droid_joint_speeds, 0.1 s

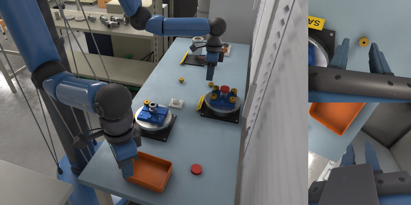R joints 22 5 104 0 -108 -69, 433 -358 133, 0 -1 -100, 73 -68 0, 24. L joints 7 18 75 0 -93 -3, 543 268 73, 0 -1 -100, -6 100 -1, 42. Torso joints 805. Base. Camera 654 -668 643, -31 72 -62, 93 36 -4

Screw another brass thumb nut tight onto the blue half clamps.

[0.00, 0.00, 0.00, 0.00, 0.00, 0.00, 0.74, 0.06, 0.06, -0.18, 0.00, 0.15, 0.06, 0.55, 0.000, 0.000, 0.000, 0.00]
